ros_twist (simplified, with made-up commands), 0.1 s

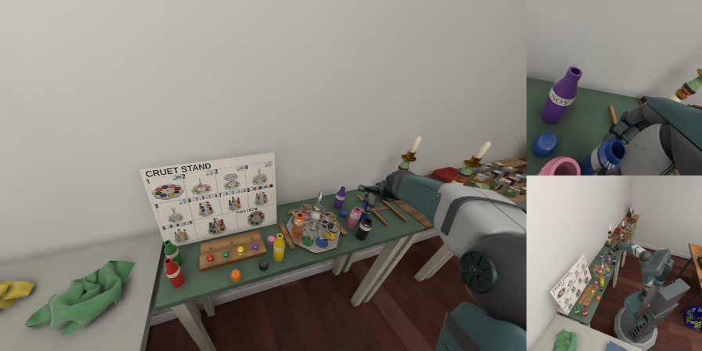R 665 83 75, 0 8 -100, 100 -1 0, 29, tips 15 25 124, 24 69 125, 6 70 125. Base. Camera 19 214 570, 74 38 -55, 46 -89 0

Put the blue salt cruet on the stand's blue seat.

twist: {linear: {x: 0.000, y: 0.000, z: 0.078}, angular: {x: 0.00, y: 0.00, z: 0.00}}
gripper: {position: 0.014}
thumb: {thumb_x: -0.010, thumb_y: -0.025, thumb_z: 0.016}
index: {index_x: 0.000, index_y: 0.000, index_z: 0.000}
middle: {middle_x: 0.000, middle_y: 0.000, middle_z: 0.000}
cmd_vel: {linear: {x: 0.000, y: 0.000}, angular: {z: 0.00}}
